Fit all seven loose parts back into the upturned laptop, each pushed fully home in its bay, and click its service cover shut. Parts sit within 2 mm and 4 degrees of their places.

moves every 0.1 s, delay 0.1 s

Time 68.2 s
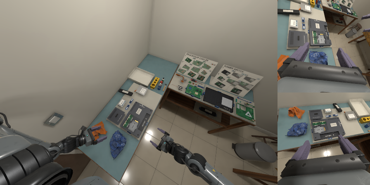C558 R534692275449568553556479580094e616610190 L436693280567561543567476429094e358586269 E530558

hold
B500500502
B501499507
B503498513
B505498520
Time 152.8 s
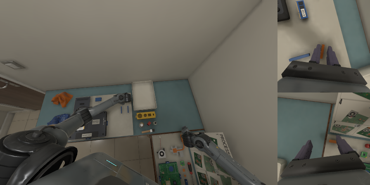C568 R606711249543588519542499409080e624603189 L455738325455588516533500594024e420642270 E525568

L501506499
L501508500
L500509500
L500509500
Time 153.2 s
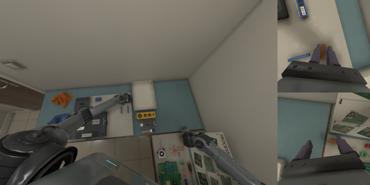C568 R606711249543588519542499409080e624603189 L455742324454588516533500594024e423642271 E525568

L500507500
L500505499
hold
hold
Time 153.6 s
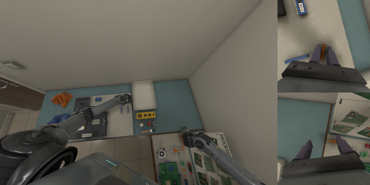C568 R606711249543588519542499409080e624603189 L455744324454588516533500594024e424642271 E525568

L500500500500500500485
hold
hold
hold
hold
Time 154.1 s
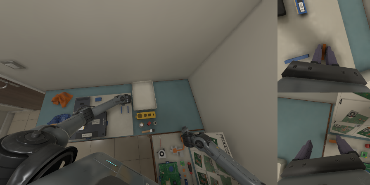C568 R606711249543588519542499409080e624603189 L455744324455588516533500594009e424642271 E525568

L500500500500500500497
hold
hold
L500499500
L500496500
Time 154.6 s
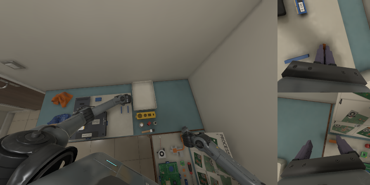C568 R606711249543588519542499409080e624603189 L455744324455588516533500594008e424642271 E525568

L500491500
L500485500
L498478500
L494474498500501501500
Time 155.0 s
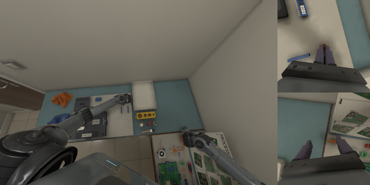C568 R606711249543588519542499409080e624603189 L455739324455588516533500594008e420642269 E525568

L486477493500504501500
L477481487500507500500
L466488482500510500500
L460494479500512500500
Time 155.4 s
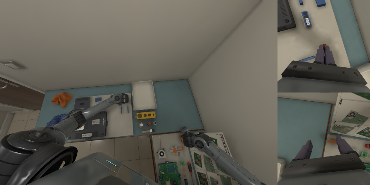C568 R606711249543588519542499409080e624603189 L447729320456588520540500592008e404640263 E525568

L457497476500512500500
L456498476500513500500
L455499476500513501500
L455499476500513501500
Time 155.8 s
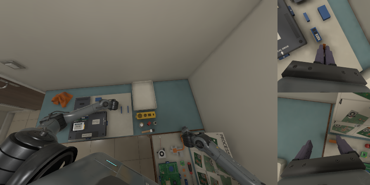C568 R606711249543588519542499409080e624603189 L431728311460587527555500583008e388630261 E525568

L457499476500513500500
L456499475499513499500e471458511
L456500475499513500500
L455500475500513500500
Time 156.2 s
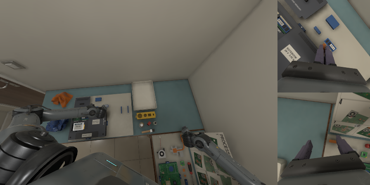C568 R606711249543588519542499409080e624603189 L408728299467588535573500569008e369608267 E525568

L456500476500513500500
L456499476500513500500
L456500475501513500500
L456501475501513500500
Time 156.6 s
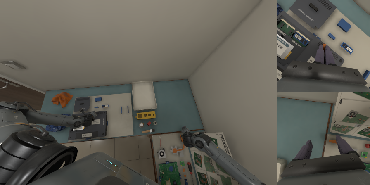C568 R600715245543588519542499409080e618607185 L385732286473588540584501554008e359604265 E525568

L457502475500513500500
L457501476500513500500
L457502475500513500500
L457502474500513500500
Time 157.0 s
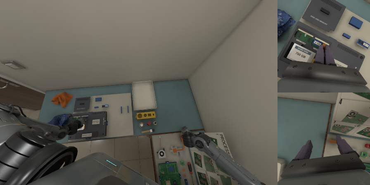C568 R600715245543588519542499409080e618607185 L363732274483588545594500533008e355600261 E525568

L458503475500513500500
L459504477501512500500
L467506481501510500500
L476509485500507500500
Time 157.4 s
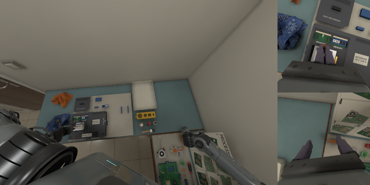C568 R600715245543588519542499409080e618607185 L347734264492587548599500517008e355602256 E525568

L486511492500504500500
L493511496
L498509498
L500506500
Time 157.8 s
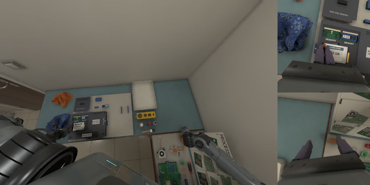C568 R600715245543588519542499409080e618607185 L339739260496587549600500509008e357609250 E525568

L500503500
hold
hold
L500500501
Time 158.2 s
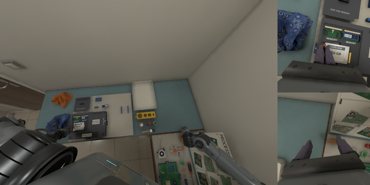C568 R600715245543588519542499409080e618607185 L339740260495587549600500510008e357610249 E525568

hold
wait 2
L500500500499501500500
L500501500
L500502501499500500500
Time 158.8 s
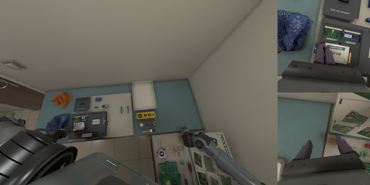C568 R600715245543588519542499409080e618607185 L339740260496588548600500509008e357610250 E525568

L500503500
L500503500
L500503500
L499502500
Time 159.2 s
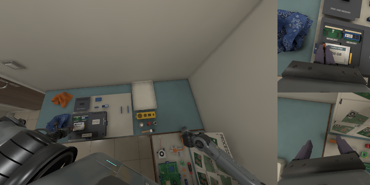C568 R600715245543588519542499409080e618607185 L339741260496588547600500509008e358611249 E525568

L498500500
L499501499
L500502500
L500503500
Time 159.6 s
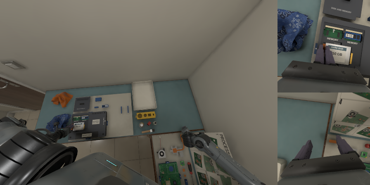C568 R600715245543588519542499409080e618607185 L339741260496588548600500509008e358611249 E525568

L499503500
hold
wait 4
L499501500500500500505
hold
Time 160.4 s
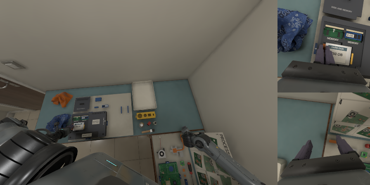C568 R600715245543588519542499409080e618607185 L339742260496588547600500509008e358612249 E525568

hold
L500501501
hold
L501500501500500500497
